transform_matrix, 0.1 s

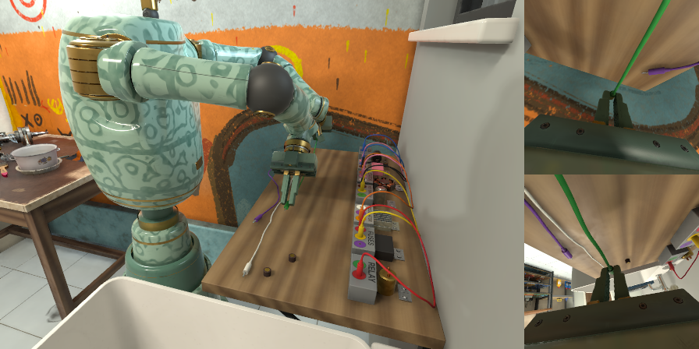R 414 -144 72, -12 -68 -72, 97 -25 7, 9. L 520 410 72, 11 69 -72, -99 10 -5, 9. Base. Camera 415 -810 433, -9 91 -40, 100 10 0
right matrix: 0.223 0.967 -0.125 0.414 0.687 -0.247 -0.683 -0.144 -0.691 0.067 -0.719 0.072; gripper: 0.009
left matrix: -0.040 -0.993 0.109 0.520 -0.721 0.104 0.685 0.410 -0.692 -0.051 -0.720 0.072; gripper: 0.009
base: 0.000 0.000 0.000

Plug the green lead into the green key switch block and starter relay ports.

right matrix: 0.436 0.895 -0.096 0.432 0.706 -0.406 -0.580 -0.174 -0.558 0.185 -0.809 0.113; gripper: 0.000
left matrix: 0.104 -0.989 0.101 0.538 -0.828 -0.030 0.559 0.375 -0.550 -0.142 -0.823 0.113; gripper: 0.000
